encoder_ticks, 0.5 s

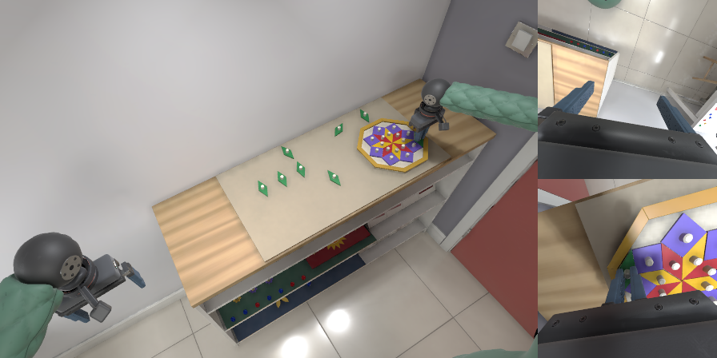R joints 40 74 -53 91 75 -79 19, 685 -680 42, -2 -4 -100, 8 100 -4, 11. L joints 82 72 -75 122 91 -97 49, 626 395 324, 0 0 -100, 0 100 0, 110. Torso joints 800. Base. Camera 264 186 990, 51 -26 -82, -55 -83 -8
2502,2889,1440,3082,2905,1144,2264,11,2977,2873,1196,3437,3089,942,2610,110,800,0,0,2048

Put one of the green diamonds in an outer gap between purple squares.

2491,2892,1445,3077,2923,1169,2253,0,2977,2872,1196,3436,3089,942,2610,110,800,0,0,2048
